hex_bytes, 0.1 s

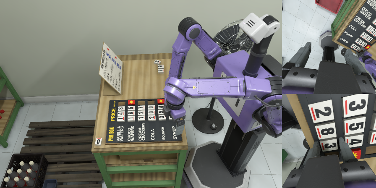R 135 1217 971, -1 100 0, -100 -1 -1, 54. L 96 858 597, 0 100 0, -35 0 94, 94. Base. Camera 1262, -4 75 66, 100 5 0

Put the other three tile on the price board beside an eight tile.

7F080C7858008008006D9800800800800800800000800800800
